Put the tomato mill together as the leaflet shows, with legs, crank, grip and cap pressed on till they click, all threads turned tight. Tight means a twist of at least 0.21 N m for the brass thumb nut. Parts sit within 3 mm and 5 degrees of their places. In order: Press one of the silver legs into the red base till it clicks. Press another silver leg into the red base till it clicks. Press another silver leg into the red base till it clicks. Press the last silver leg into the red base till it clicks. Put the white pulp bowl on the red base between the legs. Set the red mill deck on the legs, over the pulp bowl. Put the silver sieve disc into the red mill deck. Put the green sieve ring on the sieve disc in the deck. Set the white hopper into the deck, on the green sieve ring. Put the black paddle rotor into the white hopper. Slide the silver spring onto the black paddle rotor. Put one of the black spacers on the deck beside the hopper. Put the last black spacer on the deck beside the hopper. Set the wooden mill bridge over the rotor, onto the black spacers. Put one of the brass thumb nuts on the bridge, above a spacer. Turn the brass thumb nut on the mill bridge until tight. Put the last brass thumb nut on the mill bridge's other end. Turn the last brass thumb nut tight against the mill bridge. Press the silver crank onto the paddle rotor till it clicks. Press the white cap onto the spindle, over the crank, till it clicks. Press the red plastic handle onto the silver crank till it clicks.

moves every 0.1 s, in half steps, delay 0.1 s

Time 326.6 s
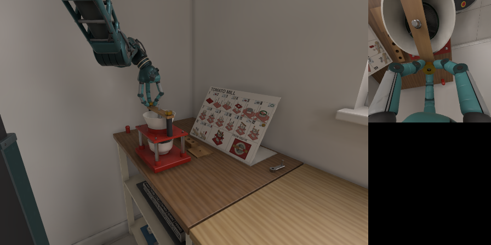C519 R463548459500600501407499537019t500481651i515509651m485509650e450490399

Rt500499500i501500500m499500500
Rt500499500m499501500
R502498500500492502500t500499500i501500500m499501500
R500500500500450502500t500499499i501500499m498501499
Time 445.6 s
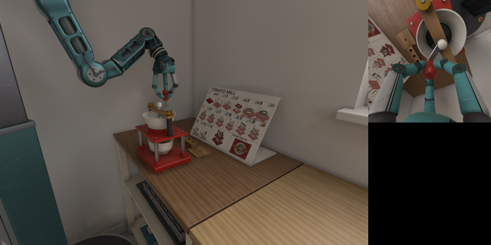C519 R481538453503600498411504545016t500485651i515509652m485509651e418513427

Rm526488484
Rt500523486i467481474m530485479
Rt500530479i460477462m538481468
R500502500t500531478i460477460m539480466
R500508500i459477460m539480466
R500514500m538480467
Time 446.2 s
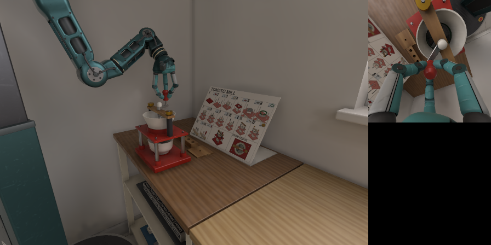C519 R481539453503600498411504545015t500486651i515509652m486508651e417513427

R500520500m538480467
R500522500m538480467
R498522498m539480467
R498522498498500502500m539481467
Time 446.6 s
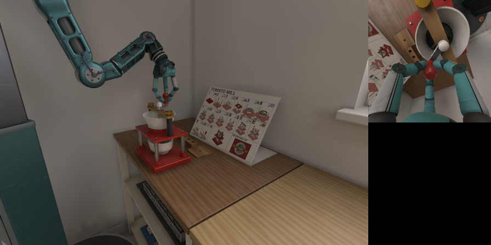C519 R481542453503600498411504545015t500486651i515509652m486508651e416514426

R498522498t501530479m539481466
R497524496t501530479i460477461m539481466
R497524496t500531478i460477463m538478465
hold
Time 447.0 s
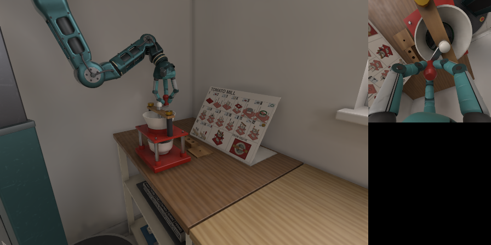C519 R481544453503600497411504545015t500486650i515508651m486508651e416514426

R495522497499500504500
hold
hold
R495524497
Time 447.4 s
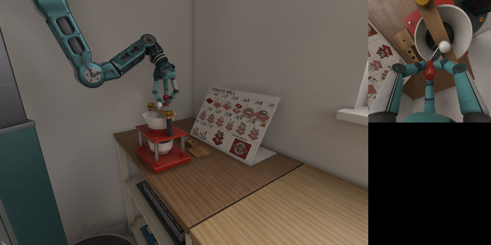C519 R481544453503600497411504545015t500486650i515508651m486508651e416514426

R495526497
hold
R495524497
R497516496
R497506496500500502500
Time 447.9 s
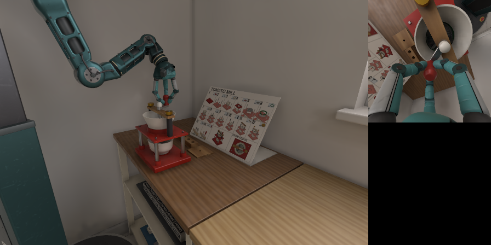C519 R481544453503600497411504545015t500486650i515508651m486508651e416514426

R497500496502500500500
R498494498
R498494498
hold
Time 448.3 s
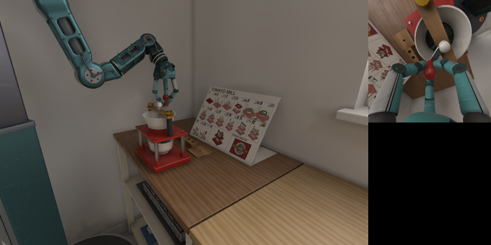C519 R481543453502600497411503545015t500486650i515509651m486508651e416514426

R500498500
hold
hold
hold
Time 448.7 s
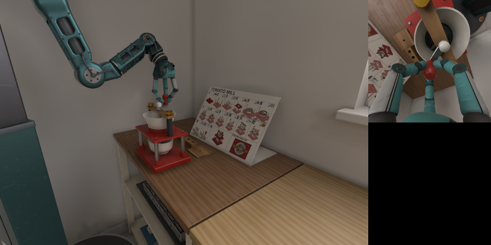C519 R481543453503600498411503545015t500486650i515509651m486508651e416514426

R500498500
R500496500
hold
hold
